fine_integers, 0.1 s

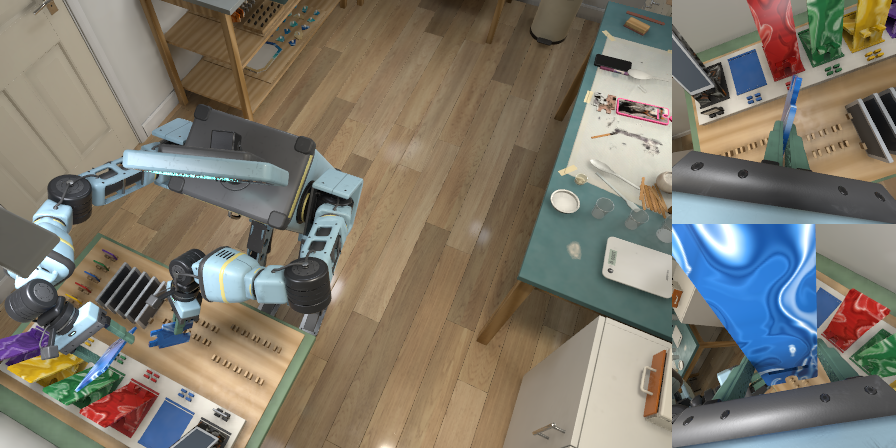R 622 -51 325, 2 58 -82, 73 -57 -38, 81. L 497 -7 187, 51 -12 -85, -54 -81 -21, 5. Base. Camera 726 548 1417, -47 -21 -86, -38 92 -1
62176,-5061,32531,-23534,-10126,-3447,8060,49736,-680,18745,-28173,9445,-8448,505,0,0,0

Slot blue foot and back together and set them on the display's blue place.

62149,-5088,32624,-23530,-10129,-3463,7074,50910,-520,19074,-26999,10968,-9948,30,2,1,0
